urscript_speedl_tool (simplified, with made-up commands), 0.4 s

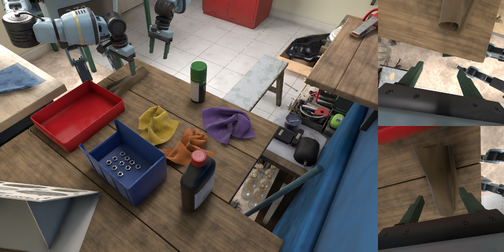R -285 673 928, 0 100 0, -79 0 61, 79. L -159 703 1094, -21 94 -27, -82 -2 57, 77. Base. Camera 750, -1 75 66, 100 1 0

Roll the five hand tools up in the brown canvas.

right: speedl(in_tool([0.000, 0.000, 0.000, 0.00, 0.00, 0.00]), a=5)
right: rq_move(71)
left: speedl(in_tool([-0.015, -0.030, 0.068, -0.07, 0.37, 0.27]), a=5)
left: rq_move(50)
set_base([0.000, 0.000, 0.000])
